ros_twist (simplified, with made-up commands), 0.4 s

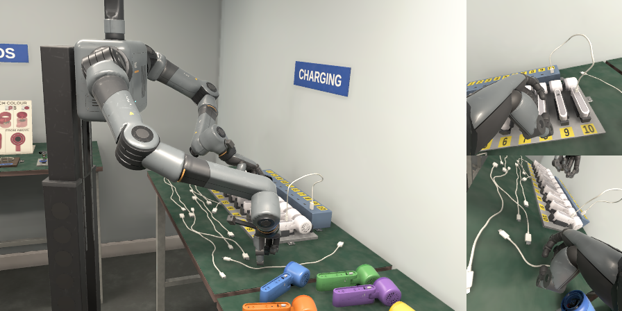R 541 -316 27, -1 -1 -100, 26 96 -1, 7, tips 17 30 108, 25 63 109, 6 44 75, -13 41 66. L 516 -24 140, 22 -36 -91, -84 -55 1, 15, tips 17 -24 107, 26 -68 109, 6 -44 75, -13 -40 66. Base. Camera 439 -1430 627, 1 97 -25, 100 1 5

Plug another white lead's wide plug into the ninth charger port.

right_twist: {linear: {x: 0.015, y: 0.002, z: -0.062}, angular: {x: 0.01, y: -0.01, z: 0.10}}
right_gripper: {position: 0.005}
right_thumb: {thumb_x: -0.002, thumb_y: -0.001, thumb_z: 0.002}
right_index: {index_x: 0.000, index_y: 0.002, index_z: 0.001}
right_middle: {middle_x: 0.000, middle_y: -0.001, middle_z: 0.002}
right_ring: {ring_x: 0.000, ring_y: 0.000, ring_z: 0.002}
left_twist: {linear: {x: 0.000, y: 0.000, z: 0.000}, angular: {x: 0.00, y: 0.00, z: 0.00}}
left_gripper: {position: 0.016}
left_thumb: {thumb_x: 0.000, thumb_y: 0.000, thumb_z: 0.000}
left_index: {index_x: 0.000, index_y: 0.000, index_z: 0.000}
left_middle: {middle_x: 0.000, middle_y: 0.000, middle_z: 0.000}
left_ring: {ring_x: 0.000, ring_y: 0.000, ring_z: 0.000}
cmd_vel: {linear: {x: 0.000, y: 0.000}, angular: {z: 0.000}}
